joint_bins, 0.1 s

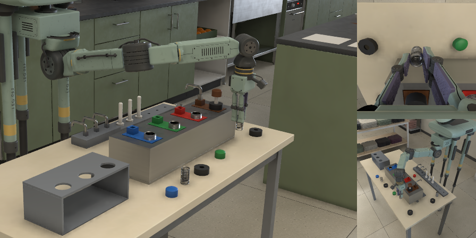R joints 7 103 -92 57 -78 95 50, 834 243 113, 0 0 -100, 0 -100 0, 25. Torso joints 598. Base. Camera 1713 -1509 753, -51 80 -32, 83 56 5

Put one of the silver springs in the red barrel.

133 134 132 132 132 133 129 41 128 128 128 128
